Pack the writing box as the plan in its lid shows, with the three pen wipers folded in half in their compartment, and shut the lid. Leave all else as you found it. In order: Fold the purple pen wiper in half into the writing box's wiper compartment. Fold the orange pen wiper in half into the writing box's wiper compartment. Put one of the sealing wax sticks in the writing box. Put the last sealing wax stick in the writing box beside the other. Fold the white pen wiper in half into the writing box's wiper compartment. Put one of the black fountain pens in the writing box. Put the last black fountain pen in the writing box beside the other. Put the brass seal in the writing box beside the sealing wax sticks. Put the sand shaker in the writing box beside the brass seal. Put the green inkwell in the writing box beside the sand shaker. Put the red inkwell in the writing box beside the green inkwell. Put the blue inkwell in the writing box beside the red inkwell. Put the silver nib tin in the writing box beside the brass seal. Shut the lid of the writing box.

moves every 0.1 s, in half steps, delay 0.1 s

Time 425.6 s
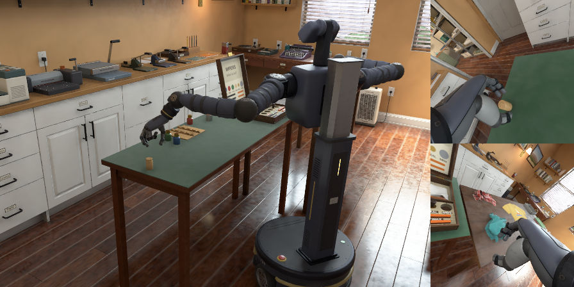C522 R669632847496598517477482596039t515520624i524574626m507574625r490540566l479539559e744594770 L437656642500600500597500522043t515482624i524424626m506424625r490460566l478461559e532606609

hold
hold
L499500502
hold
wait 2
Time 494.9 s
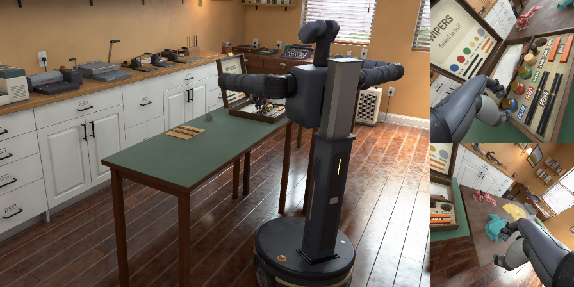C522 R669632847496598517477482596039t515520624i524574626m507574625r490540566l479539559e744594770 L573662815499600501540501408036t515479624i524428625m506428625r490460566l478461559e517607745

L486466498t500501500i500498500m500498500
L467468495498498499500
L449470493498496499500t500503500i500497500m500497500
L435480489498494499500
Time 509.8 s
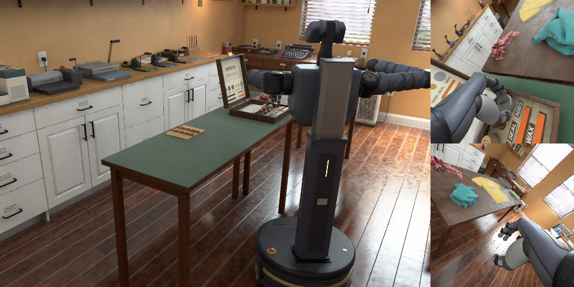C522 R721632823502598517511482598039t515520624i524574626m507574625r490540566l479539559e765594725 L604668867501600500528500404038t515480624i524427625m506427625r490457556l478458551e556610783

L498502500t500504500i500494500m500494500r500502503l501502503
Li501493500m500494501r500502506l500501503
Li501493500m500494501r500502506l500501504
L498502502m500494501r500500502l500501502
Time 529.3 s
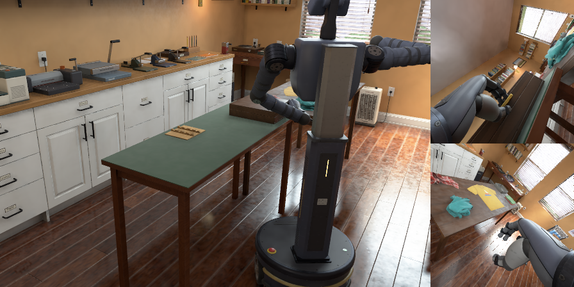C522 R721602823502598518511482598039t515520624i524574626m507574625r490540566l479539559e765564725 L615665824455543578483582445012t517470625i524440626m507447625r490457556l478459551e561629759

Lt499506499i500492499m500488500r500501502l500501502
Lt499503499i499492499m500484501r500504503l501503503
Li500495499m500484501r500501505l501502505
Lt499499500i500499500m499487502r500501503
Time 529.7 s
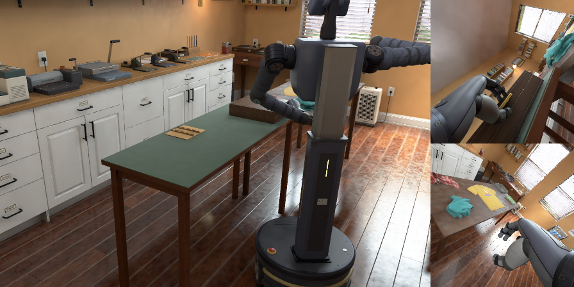C522 R721602824502598517511482598039t515520624i524574626m507574625r490540566l479539559e765564725 L615666824456544578483581444026t516475624i524431625m506436623r490460558l479461553e561629759

Li500502500r500499505l500500502
L500500500m500502500l500500502
Lm501506500
Lr500500502l500500502
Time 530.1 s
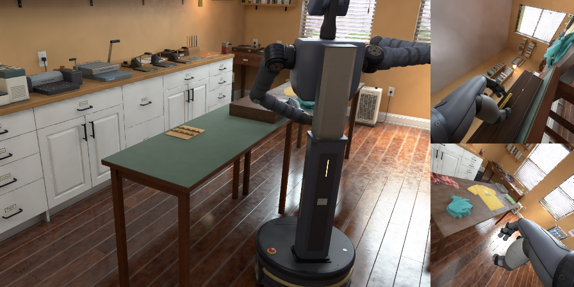C522 R721602824502598517511482598039t515520624i524574626m507574625r490540566l479539559e765564725 L615666824455544578483581444028t515474624i524433625m506428625r490459564l478461557e561629759

Lm500503500
Ll501500502
L500500498r500501501e500506494
L502500496e501512488
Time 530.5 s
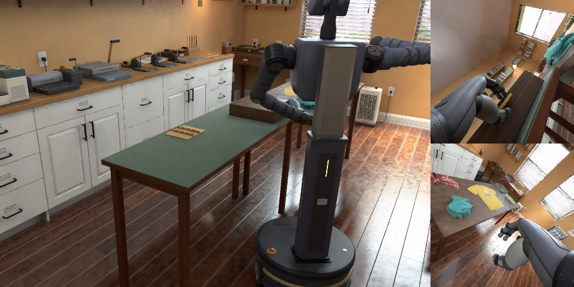C522 R721602824502598517511482598039t515520624i524574626m507574625r490540566l479539559e765564725 L615666824455544578483581444026t515474624i524433625m506432625r490459566l479461560e561629759

L506500492t500501500i500499500m500499500e503514486
L513498487e507514486
L517498479502500498500t500502500i500497500m500498500e509518482
L520496473e509522474
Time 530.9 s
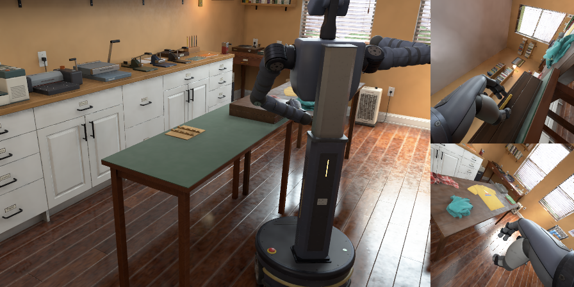C522 R721602824502598517511482598039t515520624i524574626m507574625r490540566l479539559e765564725 L618665822456544578483581444029t515475624i524431625m506431625r490460566l479461560e562632755

L522496469t500503500i500496500m500497500e510524470
L522492467t500503500e510524469
L522488463496502498500t500505500i500496500m500495500e504526466
L524482457492504496500e500524464
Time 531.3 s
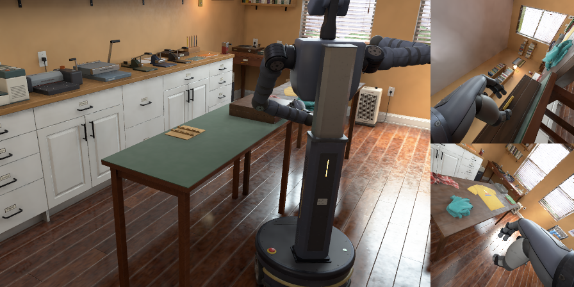C522 R721602824502598517511482598039t515520624i524574626m507574625r490540566l479539559e765564725 L623664814456545578484581444036t515479624i524427625m506427625r490460566l479461560e563637749

L523476453490504493500t500506500i500495500m500494500e498518470
L521470453488504493500
L521466453486504491500t500506500i500494500m500494500e495512478
L521464455484504491500e498520468
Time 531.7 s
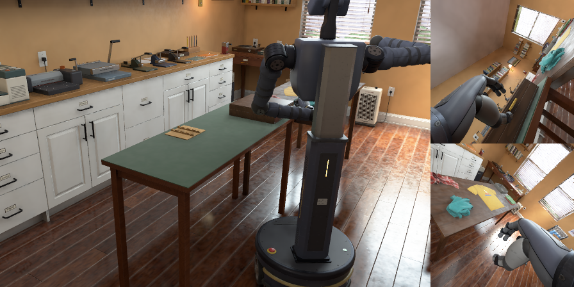C522 R721602824502598517511482598039t515520624i524574626m507574625r490540566l479539559e765564725 L628658804461554575486576437048t515485624i524422625m506421625r490460566l479461560e563641743

L516460459483504489500t500506500i500494500m500495500e502516472
L514456461483504489500t500504500
L514454463481504489500t500505500i500495500m500495500
L514452465479504487500e513512477
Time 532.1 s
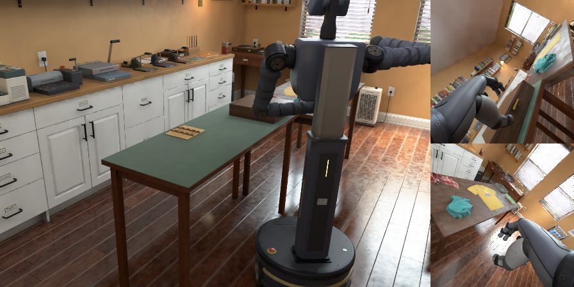C522 R721602824502598517511482598039t515520624i524574626m507574625r490540566l479539559e765564725 L631650795469567567490568427060t515491624i524415625m506415625r490460566l479461560e564643739

L512450469479504485500t500504500i500496500m500496500e520516469
L508450472481504487500
L505460478485502489500t500503500i500498500m500498500
L503474486490500491500e519506487
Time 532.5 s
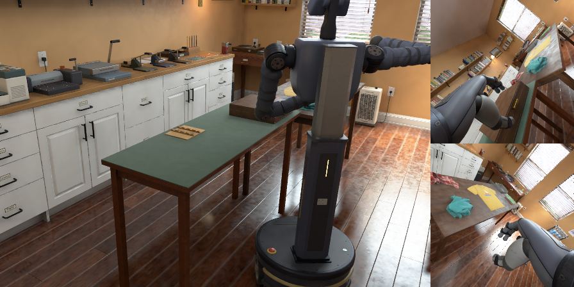C522 R721602823502598517511482598039t515520624i524574626m507574625r490540566l479539559e765564725 L634640789478579558494558419068t515495624i524412625m507412625r490460566l479461560e568645735

L502486494494500496500e515508485
hold
L500498500
hold
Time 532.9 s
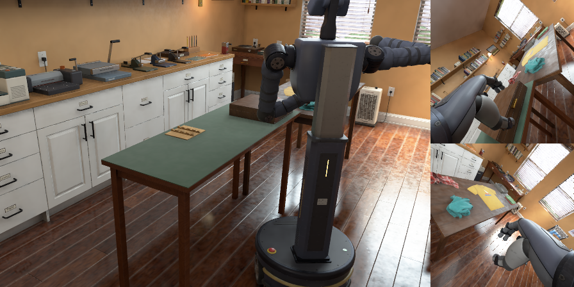C522 R721602824502598517511482598039t515520624i524574626m507574625r490540566l479539559e765564725 L634638788479581555495556417069t515496624i524411625m507411625r490460566l479461560e569646733

hold
hold
hold
hold
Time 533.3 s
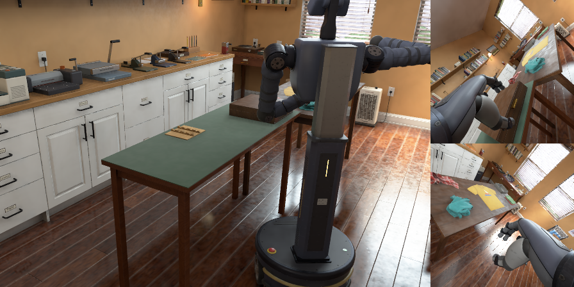C522 R721602824502598517511482598039t515520624i524574626m507574625r490540566l479539559e765564725 L634638788479580556495556417069t515496624i524411625m507411625r490460566l479461560e569646733

hold
hold
hold
hold
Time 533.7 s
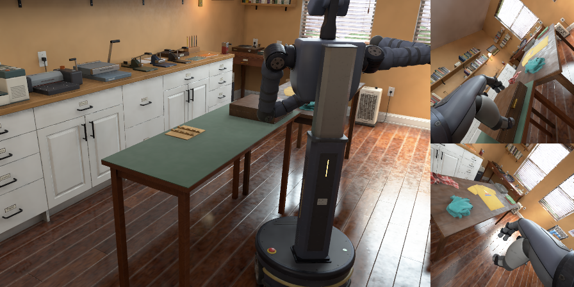C522 R721602824502598517511482598039t515520624i524574626m507574625r490540566l479539559e765564725 L634638788479580556495556417069t515496624i524411625m507411625r490460566l479461560e569646733

done
